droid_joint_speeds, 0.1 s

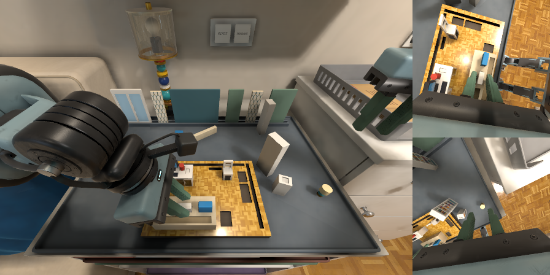R joints 157 61 -97 111 -66 105 67, 438 -314 207, 0 0 -100, -26 -96 0, 30. L joints -47 141 92 137 -82 66 9, 338 46 89, 0 -41 -91, -100 -1 0, 22. Torso joints 317. Base. Head 0 45. Camera 223 0 390, 71 0 -71, 0 -100 0

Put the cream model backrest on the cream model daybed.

[-0.25, -0.55, -0.02, -0.15, -0.05, -0.33, -1.04, 0.72, 0.11, -0.16, 0.04, -0.10, 0.28, 0.24, -0.27, 0.80, 0.022, 0.000, 0.000, 0.00, 0.00, 0.00]
